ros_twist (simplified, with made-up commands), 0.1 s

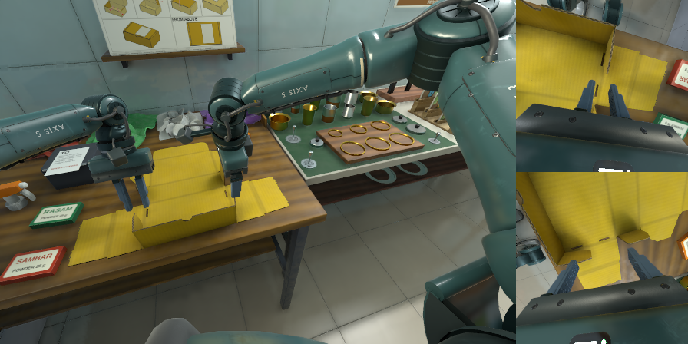R 509 -95 91, 24 1 -97, 97 -1 24, 90. L 525 126 56, -33 1 -95, 1 100 1, 26. Base. Camera 109 -28 438, 72 -25 -64, -33 -95 0

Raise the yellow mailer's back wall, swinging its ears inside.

right_twist: {linear: {x: 0.000, y: 0.000, z: 0.000}, angular: {x: 0.00, y: 0.00, z: 0.00}}
right_gripper: {position: 0.090}
left_twist: {linear: {x: 0.026, y: 0.007, z: 0.010}, angular: {x: 0.03, y: -0.22, z: -0.01}}
left_gripper: {position: 0.026}
cmd_vel: {linear: {x: 0.000, y: 0.000}, angular: {z: 0.00}}
